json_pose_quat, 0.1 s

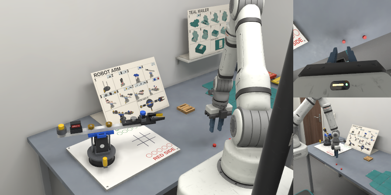R 370 -269 100, 0 1 -100, -33 -94 -1, 31. Base. Camera -296 705 827, 68 -57 -45, -63 -77 2
{"arm": {"position": [0.370, -0.269, 0.100], "rotation": [0.007, -0.986, 0.167, 0.001], "gripper": 0.031}, "base": [0.000, 0.000, 0.000]}

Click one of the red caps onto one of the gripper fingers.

{"arm": {"position": [0.367, -0.275, 0.057], "rotation": [0.003, -0.986, 0.167, 0.000]}}
